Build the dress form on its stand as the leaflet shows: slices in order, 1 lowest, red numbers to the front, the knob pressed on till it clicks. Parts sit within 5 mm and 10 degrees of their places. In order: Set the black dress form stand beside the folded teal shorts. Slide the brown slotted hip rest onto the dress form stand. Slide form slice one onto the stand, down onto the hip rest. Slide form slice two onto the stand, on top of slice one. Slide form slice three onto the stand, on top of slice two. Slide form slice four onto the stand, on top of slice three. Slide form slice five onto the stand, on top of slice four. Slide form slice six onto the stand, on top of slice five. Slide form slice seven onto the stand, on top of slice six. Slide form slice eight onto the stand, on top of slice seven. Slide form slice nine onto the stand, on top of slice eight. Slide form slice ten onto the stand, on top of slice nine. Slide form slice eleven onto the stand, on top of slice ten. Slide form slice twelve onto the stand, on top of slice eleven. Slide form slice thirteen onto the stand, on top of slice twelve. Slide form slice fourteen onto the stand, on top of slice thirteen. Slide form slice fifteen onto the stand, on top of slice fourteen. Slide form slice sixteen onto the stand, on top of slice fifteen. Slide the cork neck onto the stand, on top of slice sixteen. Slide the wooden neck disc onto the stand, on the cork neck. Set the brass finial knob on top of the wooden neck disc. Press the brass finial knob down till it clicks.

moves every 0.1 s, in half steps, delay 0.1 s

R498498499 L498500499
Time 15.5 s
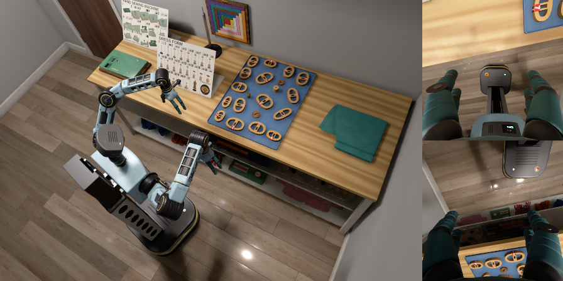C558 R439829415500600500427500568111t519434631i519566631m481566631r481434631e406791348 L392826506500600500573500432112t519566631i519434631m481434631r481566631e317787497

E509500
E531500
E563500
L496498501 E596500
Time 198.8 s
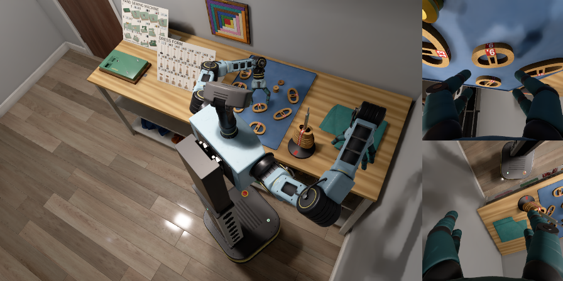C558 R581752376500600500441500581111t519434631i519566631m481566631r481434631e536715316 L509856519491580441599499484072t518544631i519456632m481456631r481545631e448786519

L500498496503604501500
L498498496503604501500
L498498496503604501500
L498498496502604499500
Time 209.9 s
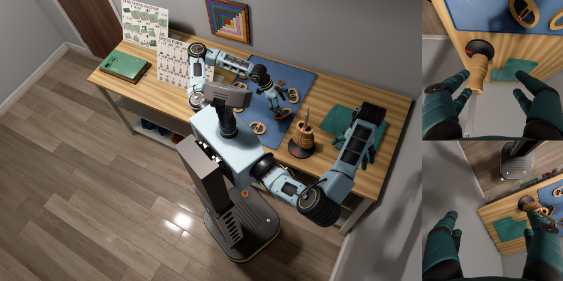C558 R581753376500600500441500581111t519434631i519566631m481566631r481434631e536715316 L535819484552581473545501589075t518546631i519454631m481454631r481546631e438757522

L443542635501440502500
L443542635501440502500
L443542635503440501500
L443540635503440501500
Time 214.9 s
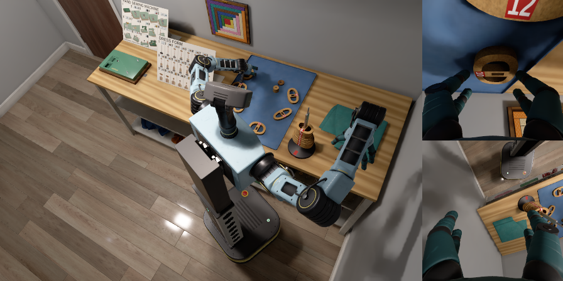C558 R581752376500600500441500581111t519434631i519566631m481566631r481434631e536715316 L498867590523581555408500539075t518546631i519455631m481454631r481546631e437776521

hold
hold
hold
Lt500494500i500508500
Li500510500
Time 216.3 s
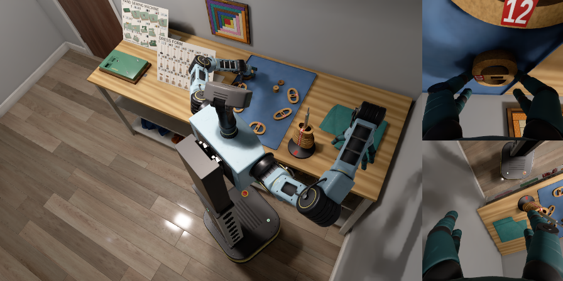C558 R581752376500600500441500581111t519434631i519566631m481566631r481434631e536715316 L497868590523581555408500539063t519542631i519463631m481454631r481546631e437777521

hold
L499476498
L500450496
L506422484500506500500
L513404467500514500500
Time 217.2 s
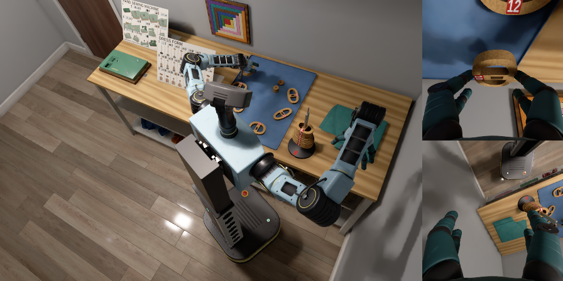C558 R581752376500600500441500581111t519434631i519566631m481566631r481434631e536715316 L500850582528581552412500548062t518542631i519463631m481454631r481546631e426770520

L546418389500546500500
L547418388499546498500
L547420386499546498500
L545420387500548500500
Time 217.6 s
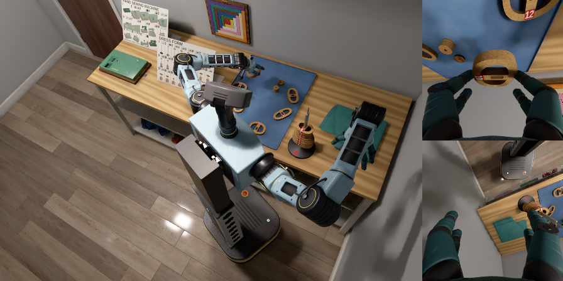C558 R581752376500600500441500581111t519434631i519566631m481566631r481434631e536715316 L508837565540581544427500568062t518542631i519463631m481454631r481546631e418767518

L545420387498548501500
L548420388498548501500
L548420388498546501500
Re499500498 L548420388500546500500e509482505
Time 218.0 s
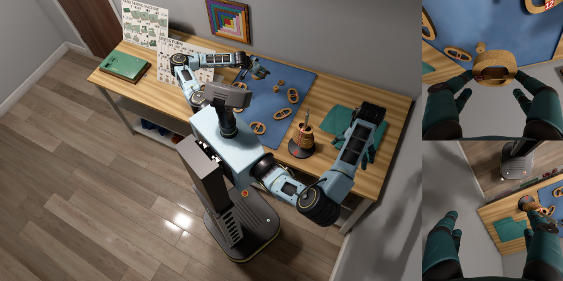C558 R581752376500600500441500581111t519434631i519566631m481566631r481434631e536715316 L516824547550581532446500584062t518542631i519463631m481454631r481546631e414765517

L547420386499548498500e517482507
L547420386499548498500e524478508
L547420386500548500500
L548420388498548501500
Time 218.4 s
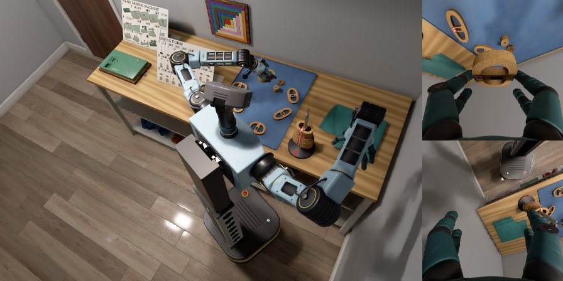C558 R581752376500600500441500581111t519434631i519566631m481566631r481434631e536715316 L524812529556581519469500595062t518542631i519463631m481454631r481546631e416763517

L548420388498548501500
L548420388497548499500
L547420386499546498500
L548418388499546498500e570462510
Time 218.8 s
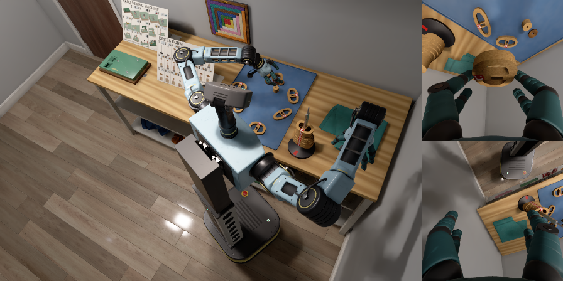C558 R581753376500600500441500581111t519434631i519566631m481566631r481434631e536715316 L532799512558581504494500600062t518542631i519463631m481454631r481546631e424759520

L547418386500546500500e575456508
L548418388500548500500e580454503
L548420388500548500500
L548422388499546498500
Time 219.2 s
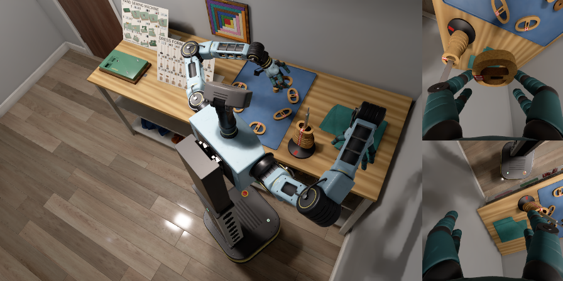C558 R581753376500600500441500581111t519434631i519566631m481566631r481434631e536715316 L539786494558581489519500598062t518542631i519463631m481454631r481546631e435752521

L547430386497546499500
L548440383497544499500
L548458381497542499500
L549474382499540498500
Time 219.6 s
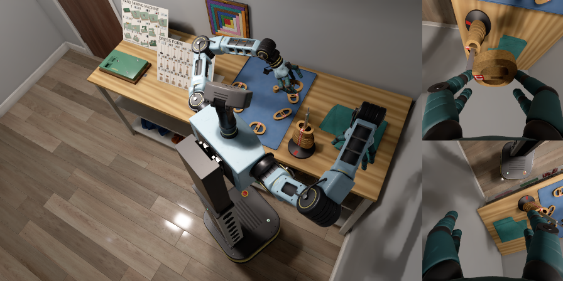C558 R581753376500600500441500581111t519434631i519566631m481566631r481434631e536715316 L548775475553581475543500590062t518542631i519463631m481454631r481546631e450746520

L548492385499536498500
L545502391499532498500e590488465
L537506411499526498500e573488467
L527506433499520498500e554494474
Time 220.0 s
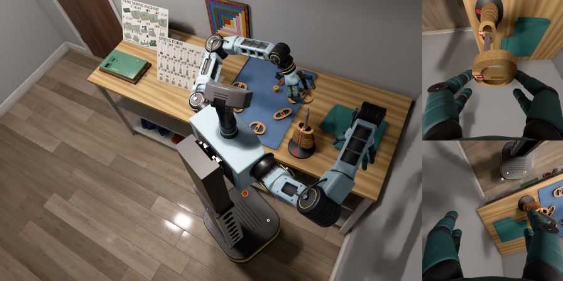C558 R581753376500600500441500581111t519434631i519566631m481566631r481434631e536715316 L556772457546581464561500579062t518542631i519463631m481454631r481546631e466743515

L514504460
hold
hold
hold
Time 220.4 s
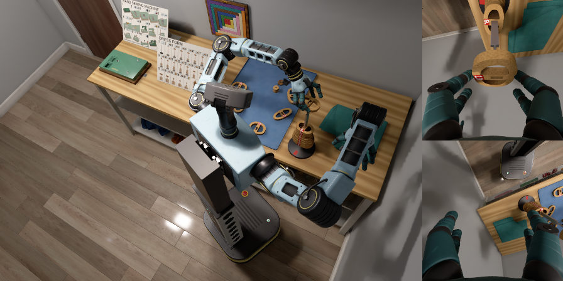C558 R581753376500600500441500581111t519434631i519566631m481566631r481434631e536715316 L560773448543581460568500574062t518542631i519463631m481454631r481546631e473742512

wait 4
L496500502
hold
hold
L496514500502502499500
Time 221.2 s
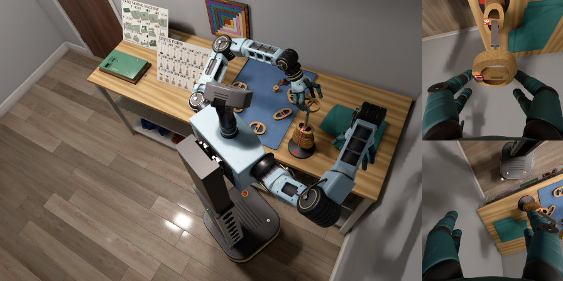C558 R581753376500600500441500581111t519434631i519566631m481566631r481434631e536715316 L560773448543581460568500574062t518542631i519463631m481454631r481546631e473742512

L495532498502504499500
L494548496502504499500
L495558498
L496564500
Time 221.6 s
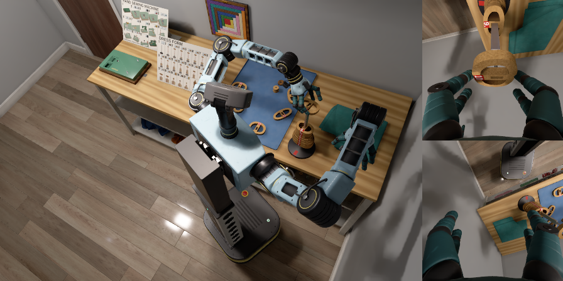C558 R581753376500600500441500581111t519434631i519566631m481566631r481434631e536715316 L559778448543581460569499572062t518542631i519463631m481454631r481546631e473744512

L496564500
L496554500
L496544500
L496536500
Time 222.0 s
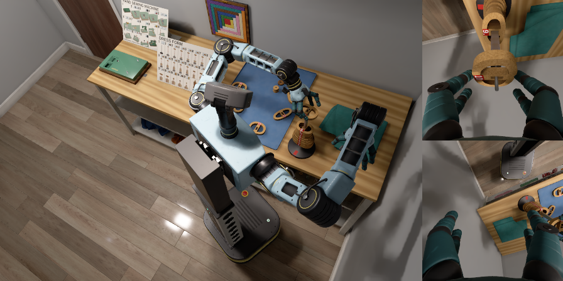C558 R581753376500600500441500581111t519434631i519566631m481566631r481434631e536715316 L559788448543581460569499572062t518542631i519463631m481454631r481546631e473748514

L496534502
L496540502
L498550501
L496568500
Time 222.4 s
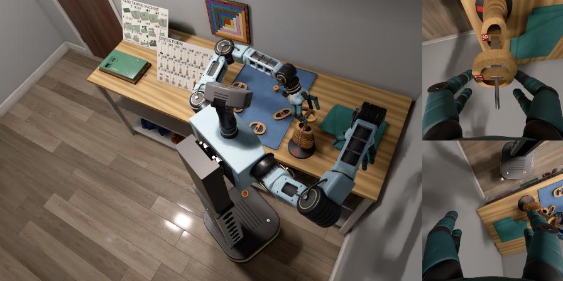C558 R581753376500600500441500581111t519434631i519566631m481566631r481434631e536715316 L559794448543581460569499572062t518542631i519463631m481454631r481546631e473750514

L496584500
L496592500
L496590502
L496574502
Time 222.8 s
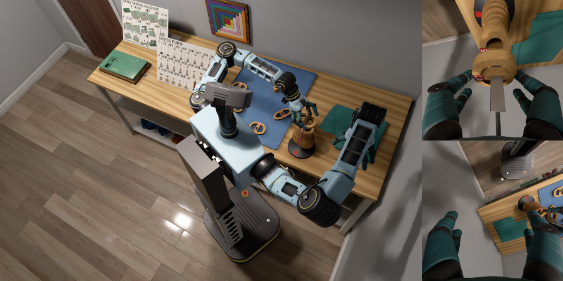C558 R581753376500600500441500581111t519434631i519566631m481566631r481434631e536715316 L559808448543581460569499572062t518542631i519463631m481454631r481546631e474755515

L496556500
L496534500
hold
hold
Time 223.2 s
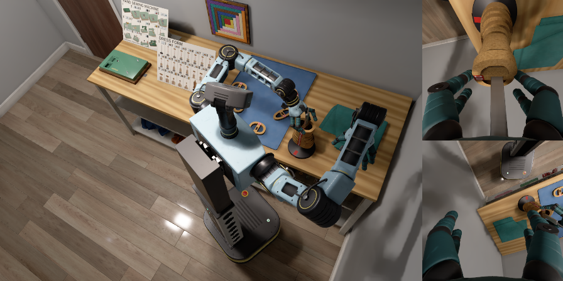C558 R581753376500600500441500581111t519434631i519566631m481566631r481434631e536715316 L559817448543581460569499572062t518542631i519463631m481454631r481546631e475760515

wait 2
L496498502t500499500i500501500
hold
L495496503t500501500i500499500m500499500r500501500
L492494506t500503500i500498500m500496500r500504500
L478488519t500505500i500496500m500494500r500506500e475490512
